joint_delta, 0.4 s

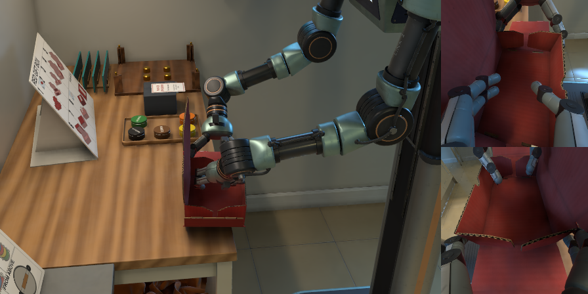R joints 7 4 61 58 -74 -16, 440 -92 36, 7 78 -63, 100 -9 -1, 126, tips 0 -80 141, 12 87 137, -12 84 139. L joints 3 -6 76 40 -73 -11, 456 33 69, 15 -69 -71, -99 -5 -16, 51, tips 0 36 147, 12 -30 147, -12 -33 147. Torso joints 915. Base. Camera 554 1179 834, -8 -86 -50, -100 10 0

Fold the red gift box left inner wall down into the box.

R502500496499501498500t500501501i500499501m500500500 L444586666632473579494t500496499i500500500m500502500 B500500500
